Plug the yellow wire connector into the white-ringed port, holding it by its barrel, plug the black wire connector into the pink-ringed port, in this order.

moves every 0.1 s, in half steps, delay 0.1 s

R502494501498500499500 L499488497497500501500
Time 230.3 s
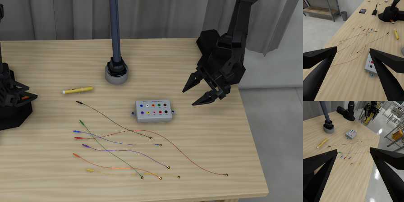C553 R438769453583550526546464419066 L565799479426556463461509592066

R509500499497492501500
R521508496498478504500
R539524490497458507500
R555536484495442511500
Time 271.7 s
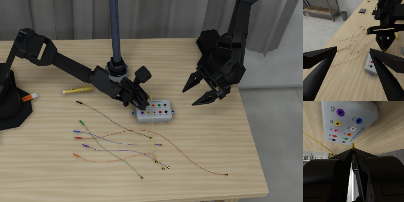C553 R535829500566566536452501588005 L565799479426556463461509592066

R502494494
hold
hold
hold
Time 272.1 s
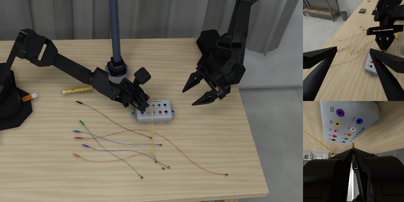C553 R535829500567565536452501588005 L565799479426556463461509592066

R503494497
R503502497503502499500
R502510494504502500500
R502516494
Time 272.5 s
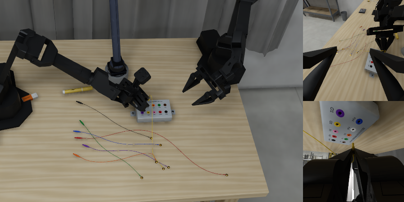C553 R536830500567565536452500588005 L565799479426556463461509592066

R501516492506502500500
R500514494
R500510496
R499508497504500500500
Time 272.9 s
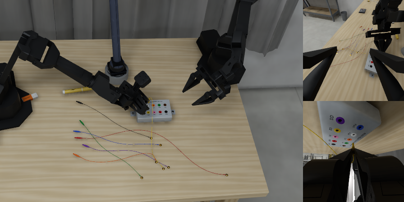C553 R536834499566565537453498588005 L565799479426556463461509592066

hold
R501500498
hold
hold
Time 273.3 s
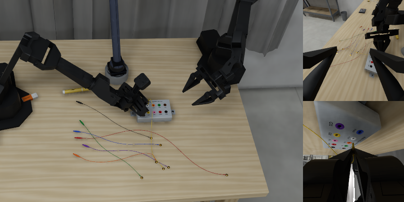C553 R535835499566565538452497588005 L565799479426556463461509592066

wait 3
R501494498
R501496498500500500500
hold
R498498499
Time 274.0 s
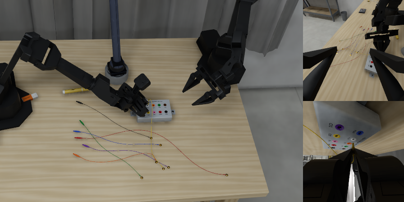C553 R535836499566565538452496588005 L565799479426556463461509592066

R501498498
R501498498
hold
hold
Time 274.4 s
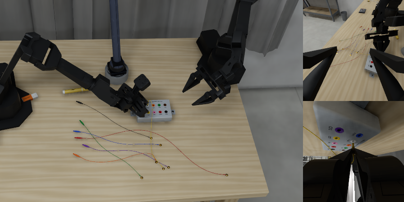C553 R535837499565565538452496588005 L565799479426556463461509592066

hold
R503496499
R503500499500500500500
R501502498
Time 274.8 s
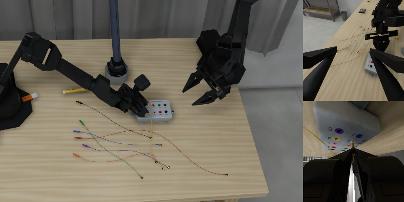C553 R535837499565565538452496588005 L565799479426556463461509592066

R501500498
R503498499
hold
hold
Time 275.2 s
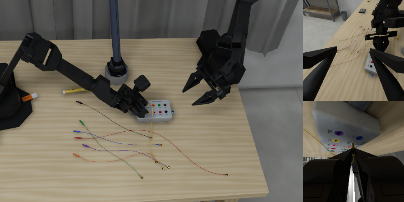C553 R535838500565566539452496588005 L565799479426556463461509592066

hold
hold
hold
R501502498500500500500
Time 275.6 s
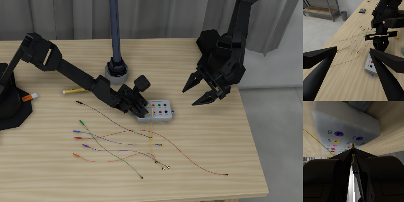C553 R535838499565566539452496588005 L565799479426556463461509592066

R499510497499500502500
R497514497
R494520498498500504500
R493522497
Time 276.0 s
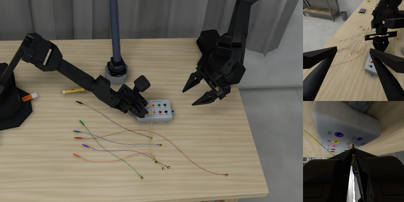C553 R535839499565566539452496588005 L565799479426556463461509592066

R493524497
hold
R493522495498500506500
hold
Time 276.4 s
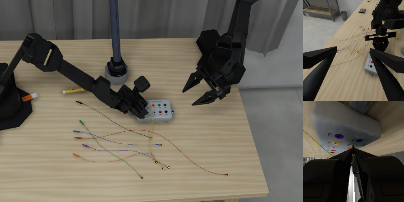C553 R535840499565566539452496588005 L565799479426556463461509592066

hold
R499498497498500499500
R503484497499500497511
R503482497500500496500
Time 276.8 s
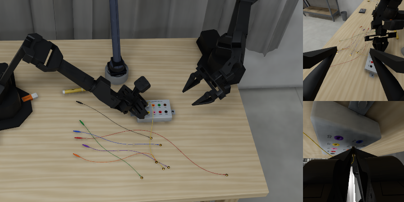C553 R535840499564566538452495588006 L565799479426556463461509592066

hold
hold
hold
hold
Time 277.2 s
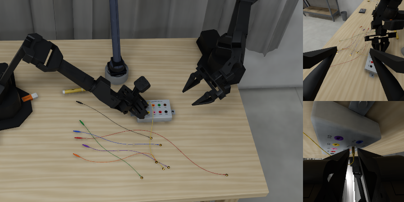C553 R535840499564566538452496588016 L565799479426556463461509592066

hold
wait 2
R495468491500502496500
R484454487500504494500
R470434483504506495500
